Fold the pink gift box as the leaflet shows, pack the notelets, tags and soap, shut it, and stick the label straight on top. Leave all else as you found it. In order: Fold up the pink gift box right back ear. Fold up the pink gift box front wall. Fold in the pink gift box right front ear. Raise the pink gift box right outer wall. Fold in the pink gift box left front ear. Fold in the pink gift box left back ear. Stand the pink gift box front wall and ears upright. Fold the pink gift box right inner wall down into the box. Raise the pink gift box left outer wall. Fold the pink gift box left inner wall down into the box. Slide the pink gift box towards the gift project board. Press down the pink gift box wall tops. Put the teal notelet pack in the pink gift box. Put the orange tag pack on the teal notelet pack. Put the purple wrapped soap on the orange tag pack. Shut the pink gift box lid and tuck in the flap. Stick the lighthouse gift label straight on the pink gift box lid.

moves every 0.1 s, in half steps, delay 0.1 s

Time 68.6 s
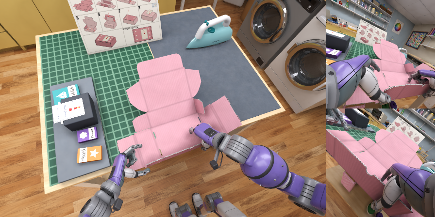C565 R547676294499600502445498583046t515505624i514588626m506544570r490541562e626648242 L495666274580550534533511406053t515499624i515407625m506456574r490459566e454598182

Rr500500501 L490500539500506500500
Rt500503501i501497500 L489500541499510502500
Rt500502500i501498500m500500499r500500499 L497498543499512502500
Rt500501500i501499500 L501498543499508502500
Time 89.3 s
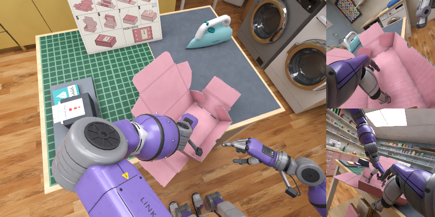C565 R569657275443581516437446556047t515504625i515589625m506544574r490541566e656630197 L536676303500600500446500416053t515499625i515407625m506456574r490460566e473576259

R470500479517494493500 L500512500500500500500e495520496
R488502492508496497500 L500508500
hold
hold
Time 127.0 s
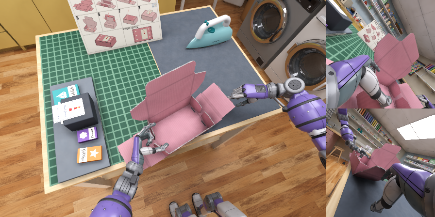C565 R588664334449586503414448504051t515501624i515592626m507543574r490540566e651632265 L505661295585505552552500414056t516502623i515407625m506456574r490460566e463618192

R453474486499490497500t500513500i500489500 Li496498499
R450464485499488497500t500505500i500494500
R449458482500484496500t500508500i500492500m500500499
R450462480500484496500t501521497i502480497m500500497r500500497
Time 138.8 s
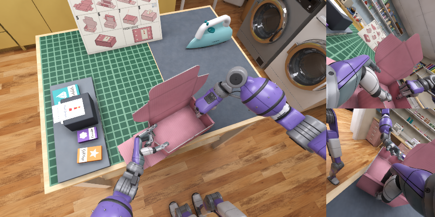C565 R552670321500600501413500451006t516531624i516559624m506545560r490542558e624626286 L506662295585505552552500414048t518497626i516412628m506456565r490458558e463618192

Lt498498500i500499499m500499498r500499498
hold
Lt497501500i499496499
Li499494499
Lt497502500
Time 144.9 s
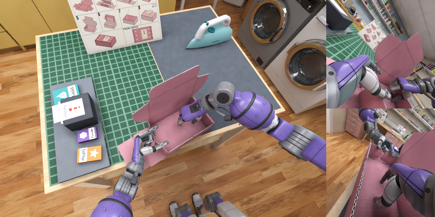C565 R537676313500600500402500479028t515517624i515576625m506544574r490540566e620632280 L505662295585506552552500414040t518492627i516420629m506455563r490457555e463619192

R502516501
hold
Lt497500500
Ri499502501 Li499495499
Rt499501501i499503501 Lt498491498i500504497m500500501r500500501
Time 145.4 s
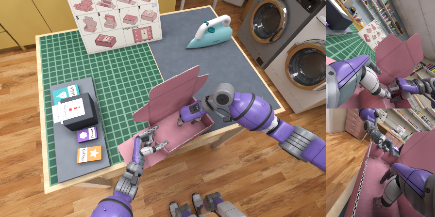C565 R536676313499600500402499479028t515516624i515575625m506544574r490540566e620632280 L506662295585505552552500414039t518491627i516420629m506455563r490457555e463619192

L501494503t499478496i501517495
L503486504t499470493i502526492
Ri499504500 L501474503t499481496i501515496
L496466498500500500500t498511501i498487501m500501508r500502507
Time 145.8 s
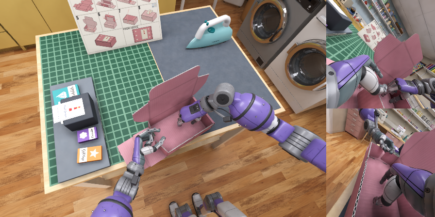C565 R536676313500600500402500479028t515517625i515575626m506544574r490540566e620632280 L506659295585506552552500414001t517465622i517443622m506455563r490457556e463618191

L470474479497496507500t498524503i497475503
Ri499504500 L456488468492492512500t499527502i498473502m500501506
L467498477t500522500i500479500m500500505r500501505
Ri499505500 Li500488500r500501503
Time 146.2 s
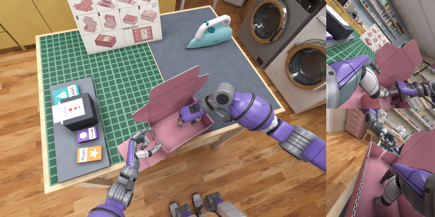C565 R536676313500600500402500479028t515517625i515576625m506544574r490540566e620632280 L500656290583512555555500416043t515492625i515413626m506456572r490459564e459611185

Rt499500500
hold
R499500502t499499500
hold
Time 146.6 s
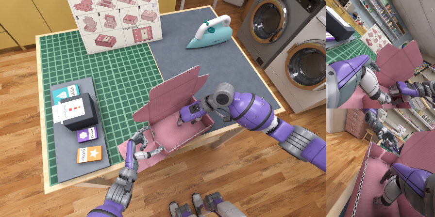C565 R536676313500600500402500479028t515518625i515577625m506544574r490540566e620632280 L500656290583512554555500416053t515500624i515407626m506456574r490460566e459611185

hold
Ri500499500
Ri501498501
Rt501500500i501497500
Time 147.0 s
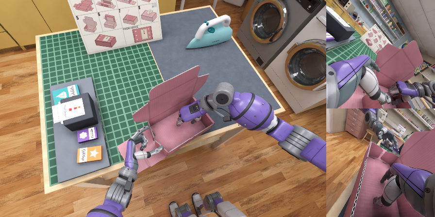C565 R536676313500600500402500479030t514517625i514579625m506544574r490540566e620632280 L500656290583512554555500416053t515500624i515407626m506456574r490460566e459611185

R503506499 L497502496499500502500
R504514497 L495504493498500504500
R506516496i500499500 L478518485495502506500
Ri500498500 L457538479492504512500
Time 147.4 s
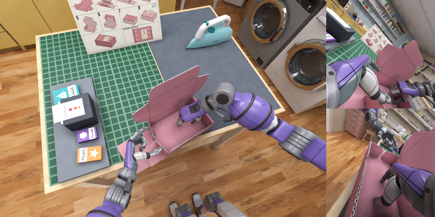C565 R536676313500600501402500479029t515517624i515578625m506544574r490540566e620632280 L498657289583515554555500416053t515500624i515407626m506456574r490460566e458609185

L457536484492504512500
R504516497 L477520493
hold
Ri501497500
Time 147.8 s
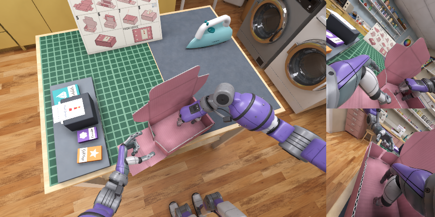C565 R536676313500600501402500480029t514517624i515578625m506544574r490540566e620632280 L492662286583521552553500415053t515500624i515407626m506456574r490460566e457607186

L500500500
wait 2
Ri500496500
Ri501496500
hold
Rt502500500
Ri501496500
L504504502
L515516510
Ri501495500 L529528518
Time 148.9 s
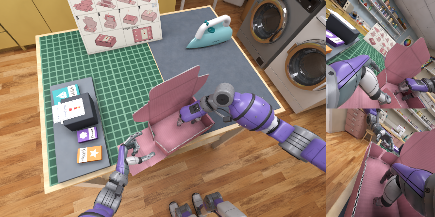C565 R536676313499600501402499479029t515516624i515577625m506544574r490540566e620632280 L493663287583521552553500415053t515500624i515407626m506456574r490460566e458609186

L535522524
L539510525
Rt502501500 L537502525
L534500521
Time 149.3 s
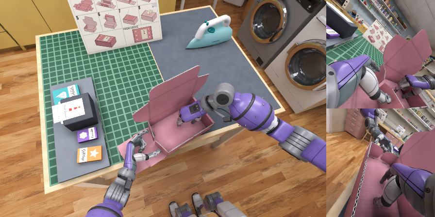C565 R536676313499600501402499479029t515516624i515577625m506544574r490540566e620632280 L500667291583521552553500415053t515500624i515407626m506456574r490460566e461615189

L531500519
Rt502502501 L531500519
L527500518
L522500515i501500500
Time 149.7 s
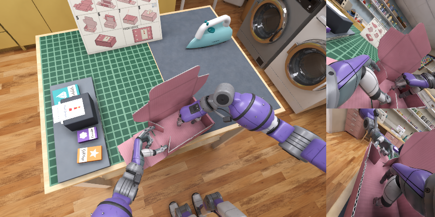C565 R536676313499600501402499479029t515516624i515577625m506544574r490540566e620632280 L506666295583521552553500415053t515500624i515407626m506456574r490460566e464619190

L514500511
L506500505
L491500496i500499499
Rt502501500 L475500483
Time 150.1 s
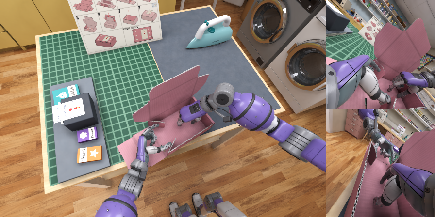C565 R536676313500600501402500479028t515517625i515576625m506544574r490540566e620632280 L509666297583521552553500415053t515500624i515408626m506456574r490460566e465621190

Ri500497500 L457502475i500498499
L449500462501498498500i500498500
L457494442504490495500
Ri500498500 L474490421507482490500i500500501
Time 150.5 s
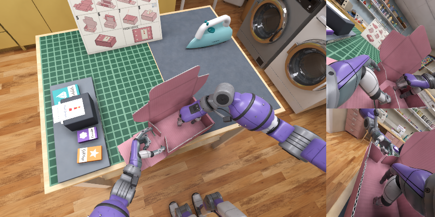C565 R536676313500600501402500479028t515517625i515576626m506544574r490540566e620632280 L500666290582520553554500416054t515500624i515406625m506456574r490460566e461614185

L481486411511476487500
L482486418511478487500i500501500
Rt503501500 L488492452506486492500
hold
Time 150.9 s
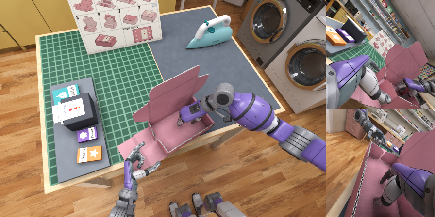C565 R536676313499600501402500479028t514517625i515576626m506544574r490540566e620632280 L496663273575511566566500425053t515500624i515407625m506456574r490460566e463610173

Ri500499500
hold
hold
Rt503501500 L500502504
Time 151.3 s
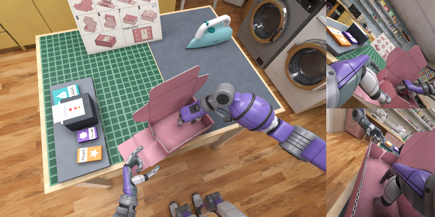C565 R536676313499600501402499479028t515517624i515576625m506544574r490540566e620632280 L495663273574510567567500426053t515500624i515407625m506456574r490460566e463610173

L501506530495508506500
L501512558489516513500
Ri501500500 L500514573488518516500
L505516573488518516500
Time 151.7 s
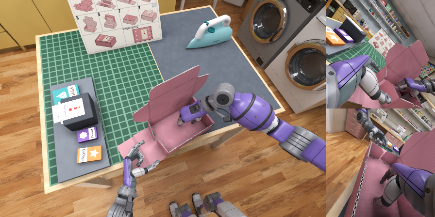C565 R536676313499600501402499479028t515517624i515576625m506544574r490540566e620632280 L496665280578517560561500421053t515500624i515407625m506456574r490460566e462611177

L517510557490516511500
Rt503501500 L530504543496512505500
L538500532499504502500
L542500529499496502500
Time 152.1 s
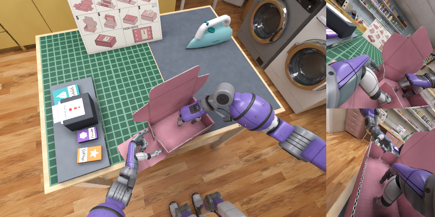C565 R536676313499600501402499479028t515517624i516576625m506544574r490540566e620632280 L501667292582524552553500415053t515500624i515407625m506456574r490460566e462615188

Ri499500500 L546500529500490500500
L546500529500484500500
Rt503501500 L540500528500480500500
L533500527500480500500
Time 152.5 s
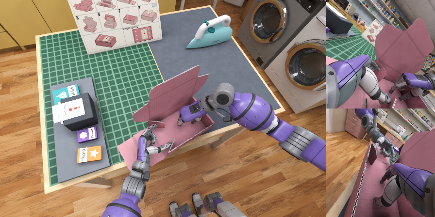C565 R536676313499600501402500479028t515517624i515576625m506544574r490540566e620632280 L510667298577524559561500421053t515499624i515407625m506456574r490460566e474628184

L524500525500482500500
L517502519500484500500
L508502511500490500500
L499502502500498500500
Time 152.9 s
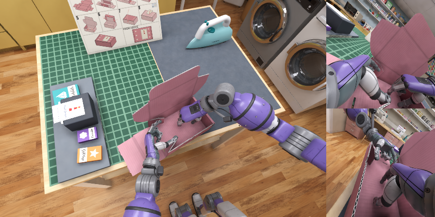C565 R537676313499600501402499479028t515517624i515577625m506544574r490540566e620632280 L514667302570524567569500428053t515500624i515407625m506456574r490460566e490638181

Rt504500501 L481500484500512500500t499500500
L462500468500522500500
L441502456500524500500i499498501
L432502447500518500500t500501500
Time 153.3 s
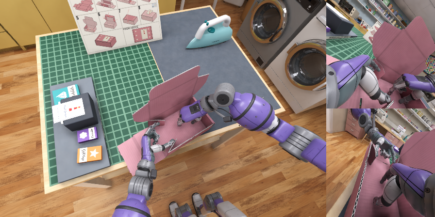C565 R536676313500600501402500479028t515517624i515576625m506544574r490540566e620632280 L508667296577524559560500420053t514499624i515407626m506456574r490460566e470625184

L435498433501506498500
L448494419503494493500i500501500
Ri500501501 L466488406512484484500i501501499
L480482408517480479500e502472445
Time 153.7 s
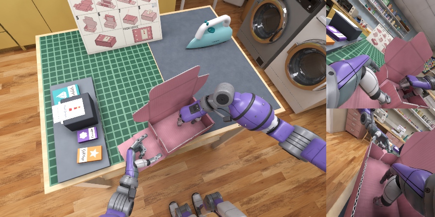C565 R536676313500600501402500479028t515517625i515576625m506544574r490540566e620632280 L497665280577518561562500421054t515500624i515407626m506456574r490460566e462612177

L491486440512486484500
Rt504500500 L499494479
Rt504499500
Ri500501500
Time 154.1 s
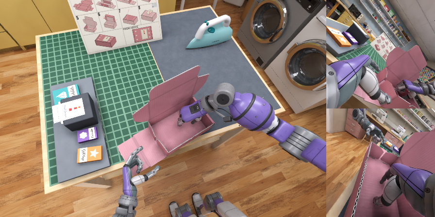C565 R536676313499600501402499479028t516517624i515576626m506544574r490540566e620632280 L496663273574510566567500425054t515500624i515406625m506456574r490460566e462609173

hold
Rt503499500
L510504485499498488500
Ri500502500 L526510455496494467500
Rt502499500 L541514433494492453500
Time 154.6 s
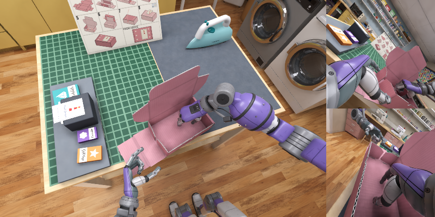C565 R536676313499600500402499479028t516517624i515576625m506544574r490540566e620632280 L498663269574503567567492427054t515500624i515406625m506456574r490460566e463610171

L545514424494490448500
Rt502499501 L543522434495492451500
L540536450495492455500
Ri499502500 L530552479499492466500
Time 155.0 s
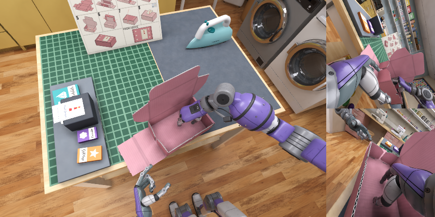C565 R537676313499600501402500479028t516517624i515577625m506544574r490540566e620632280 L506667255566481572565466432054t515500624i515406625m506456574r490460566e469613166

L520570505500490478500
Rt501498500 L507568532502488486500
L492548558506484492500
L484518557505486498500
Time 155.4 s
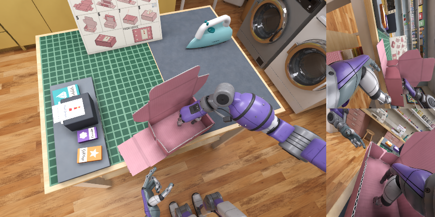C565 R537676313500600501402500479028t515517624i515577625m506544574r490540566e620632280 L508679261557471577566460436054t515500624i515406625m506456574r490460566e479627170

L487494531500492504500
Ri500502501 L494482508498496514500
L499478502496494527500
L505478504493492537500
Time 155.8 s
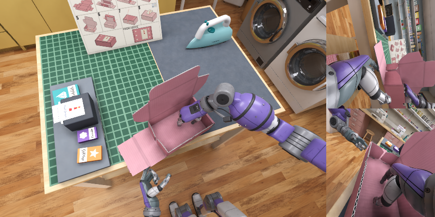C565 R536676313499600501402499479028t515517624i515576625m506544574r490540566e620632280 L506677265555476580572466440054t515500624i515406625m506456574r490460566e480627169

L508478506489490541500i500501500
L512478508488488543500
Rt501498501 L515476510487486545500
L511476510486496538500i501501501e515490469
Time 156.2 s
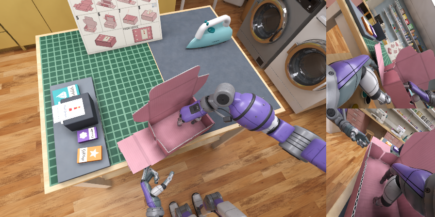C565 R536676313499600500402499479028t515517624i515576626m506544574r490540566e620632280 L508673267552501586585485449054t515500624i514406625m506456574r490460566e484625161

L503474508482514527500e476470486
L496472509481526520500i502502501
L496470509483532516500
L498472513485530513500
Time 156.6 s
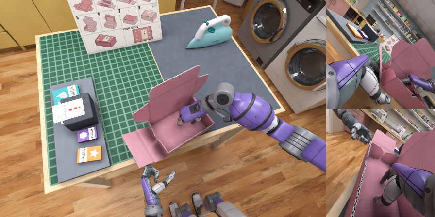C565 R536676313500600501402500479028t515517625i515576626m506544574r490540566e620632280 L509669267562520576578491438053t515500624i514408626m506456574r490460566e477618160

L499474520486524511500i502500500
Ri501503500 L504476524489522508500
L505476527489526508500i502499500
L504478529489532508500
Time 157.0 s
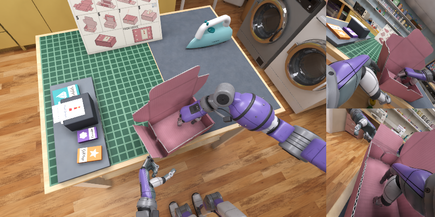C565 R537676313500600501402500480028t515517625i515577625m506544574r490540566e620632280 L510664271572531562567490426053t515500624i515408626m506456574r490460566e470613163

Rt500497500i500503500 L504480529490538506500
L500488522490530506500i501499500
L497496512
L501500503
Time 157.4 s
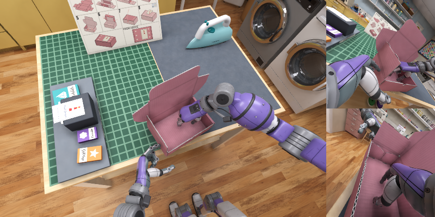C565 R536676313500600500402500480029t516517625i515577625m506544574r490540566e620632280 L510661275581537545552488415053t515500624i516407626m506456574r490460566e461606172

L502500501500502500500
Li499500500
Rt500497500
hold
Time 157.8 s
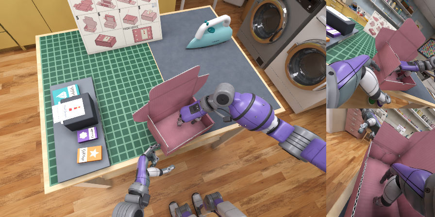C565 R536676313500600501402500480029t515517624i515577625m506544574r490540566e620632280 L510661275582537544551488415054t515500624i515406626m506456574r490460566e460605173

hold
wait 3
L492496507509516522500t500495500i500505500
Ri500502501 L482490509518532546500t500489500i500511500
L478484514520536554500t500488500i500512500
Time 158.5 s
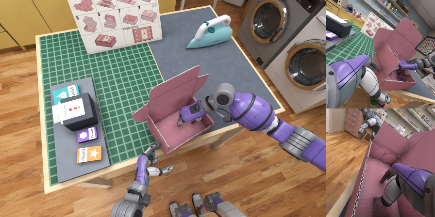C565 R536676313499600501402500480029t515517624i515577625m506544574r490540566e620632280 L509661275579548538543501410047t515495624i515411626m506456574r490460566e456601177

Rt500497501 L483486512519534549500t500489500i500511500
L486484511520532545500t500497500i500503500
Ri499503501 L483484512521530544500t501486498i502514498m500500498r500499498
L485484513523530544500t502473494i503526494m500500497r500500497
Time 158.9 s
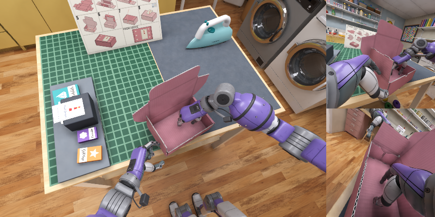C565 R536676313499600500402499480028t515517625i515576626m506544574r490540566e620632280 L504658277567568530516525405030t515485624i515423625m506456574r490460565e452593183

L487482514523530544500t503466491i504533491m500500497r500500497
L489480514523532544500t500508502i499490502m500500502r500500502
Ri500504500 L489480514523532544500i497475505m500500502r500500503
L489480514524532543500t498522505i497469505m500500502
